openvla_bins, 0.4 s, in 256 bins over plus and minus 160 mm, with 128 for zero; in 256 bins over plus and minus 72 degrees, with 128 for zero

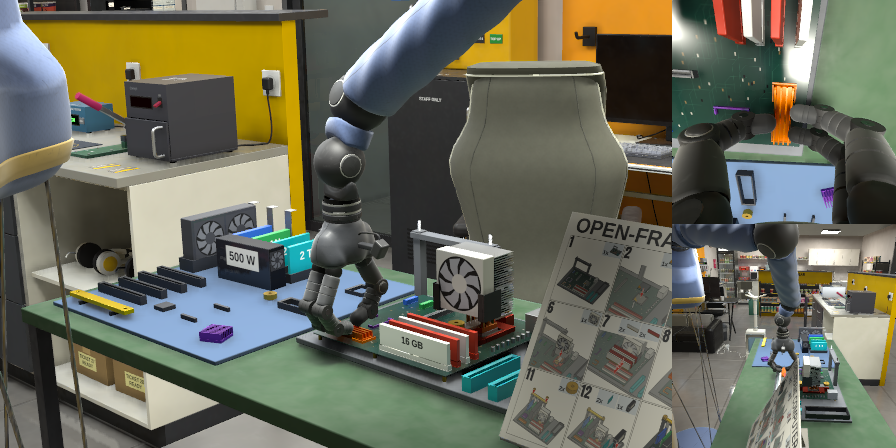R 18 161 1619, 5 96 27, -73 22 -65, 14, tips 0 -21 159, 15 16 159, -15 16 160. Base. Camera 577, -4 -97 -24

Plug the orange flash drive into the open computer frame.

129 135 129 128 128 128 0 128 128 128 128 128 128 128 128 128 128 128 128
